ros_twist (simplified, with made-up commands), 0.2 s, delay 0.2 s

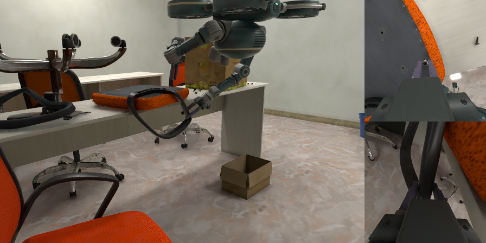R 226 208 674, 36 74 -57, 91 -15 39, 39. L 379 168 884, 27 -1 -96, -12 -99 -2, 15. Camera -1031 1351 1075, 72 -64 -25, -67 -74 -1

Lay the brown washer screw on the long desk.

right_twist: {linear: {x: 0.000, y: 0.000, z: 0.000}, angular: {x: 0.00, y: 0.00, z: 0.00}}
right_gripper: {position: 0.029}
left_twist: {linear: {x: 0.011, y: -0.223, z: -0.043}, angular: {x: -0.05, y: -0.58, z: 0.24}}
left_gripper: {position: 0.000}
